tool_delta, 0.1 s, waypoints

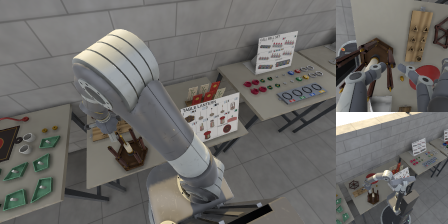R -303 706 362, -3 100 7, -33 -8 94, 30, tips 0 -28 176, 30 124 157, 0 25 178, -30 124 157. Base. Camera 1681, 0 81 58, 100 0 0

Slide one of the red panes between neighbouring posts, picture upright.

R501506432500500500490t500505500i500500500m500494500r500499500 B501500500
